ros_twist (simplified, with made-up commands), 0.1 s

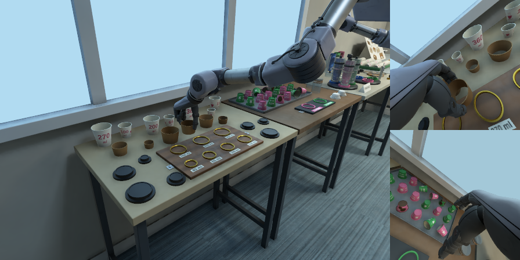R 403 -361 279, 0 0 -100, 100 0 0, 96, tips 15 -12 123, 26 105 124, 5 106 125, -16 106 122, -40 102 103. L 426 572 93, 0 -1 -100, -100 -4 0, 58, tips 15 -10 124, 24 -83 125, 5 -83 125, -11 -40 63, -27 -38 57. Base. Camera -306 1145 514, 69 -58 -44, -64 -77 0

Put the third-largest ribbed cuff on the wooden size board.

right_twist: {linear: {x: 0.000, y: 0.000, z: 0.000}, angular: {x: 0.00, y: 0.00, z: 0.00}}
right_gripper: {position: 0.096}
right_thumb: {thumb_x: 0.000, thumb_y: 0.000, thumb_z: 0.000}
right_index: {index_x: 0.000, index_y: 0.000, index_z: 0.000}
right_middle: {middle_x: 0.000, middle_y: 0.000, middle_z: 0.000}
right_ring: {ring_x: 0.000, ring_y: 0.000, ring_z: 0.000}
right_little: {little_x: 0.000, little_y: 0.000, little_z: 0.000}
left_twist: {linear: {x: -0.068, y: 0.181, z: -0.052}, angular: {x: 0.03, y: 0.00, z: 0.51}}
left_gripper: {position: 0.055}
left_thumb: {thumb_x: 0.000, thumb_y: 0.000, thumb_z: 0.000}
left_index: {index_x: 0.000, index_y: 0.000, index_z: 0.000}
left_middle: {middle_x: 0.000, middle_y: 0.000, middle_z: 0.000}
left_ring: {ring_x: 0.000, ring_y: 0.000, ring_z: 0.000}
left_little: {little_x: 0.000, little_y: 0.000, little_z: 0.000}
cmd_vel: {linear: {x: 0.000, y: 0.000}, angular: {z: 0.00}}
